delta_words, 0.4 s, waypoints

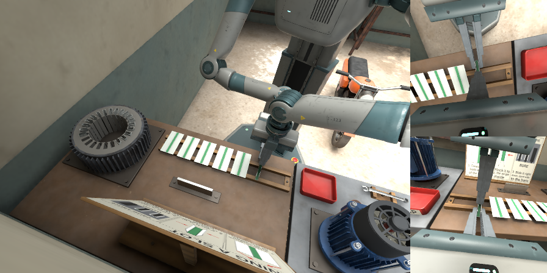R 233 646 431, -35 42 -83, -92 0 39, 11. L 220 620 400, 0 100 0, 92 0 -39, 0. Base. Camera 670, 2 77 63, 100 -2 0

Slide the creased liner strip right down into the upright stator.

R near 1 close 3 L down 2 tipaway 0 B500500500
